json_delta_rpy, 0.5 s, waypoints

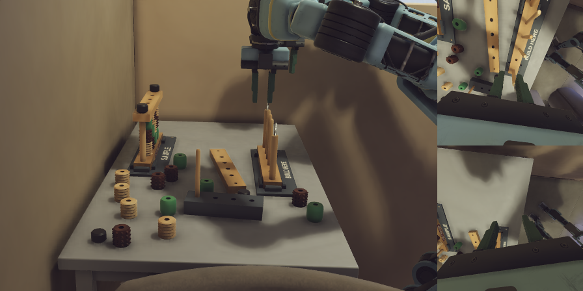R 605 -21 221, 0 1 -100, -65 -76 -1, 50. L 487 344 216, 0 0 -100, -86 -52 0, 25. Base. Camera -85 1475 504, 50 -81 -31, -85 -53 3

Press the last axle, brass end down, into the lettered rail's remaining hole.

{"right": {"position": {"x": 0.1, "y": 0.2, "z": -0.2}}, "left": {"position": {"x": 18.1, "y": 166.6, "z": -26.7}, "rotation": {"roll": 0.2, "pitch": 0.1, "yaw": 0.0}}, "base": {"forward": 0.1, "left": -0.2, "turn_left": 0.0}}
